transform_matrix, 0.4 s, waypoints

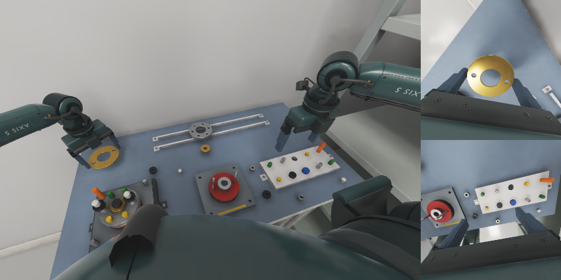R 327 -361 170, -1 0 -100, 0 -100 0, 105. L 558 224 62, 0 0 -100, 54 -84 0, 99. Base. Camera 104 -25 529, 64 -21 -74, -32 -95 0
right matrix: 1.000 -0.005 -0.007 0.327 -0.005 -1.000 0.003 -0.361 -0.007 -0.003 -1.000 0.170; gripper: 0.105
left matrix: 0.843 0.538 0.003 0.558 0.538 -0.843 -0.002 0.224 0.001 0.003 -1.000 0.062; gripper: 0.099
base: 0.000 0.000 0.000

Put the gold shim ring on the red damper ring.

right matrix: 1.000 -0.005 -0.001 0.327 -0.005 -1.000 0.002 -0.361 -0.001 -0.002 -1.000 0.170
left matrix: 0.893 0.449 0.001 0.518 0.449 -0.893 -0.002 0.159 0.000 0.002 -1.000 0.115; gripper: 0.089
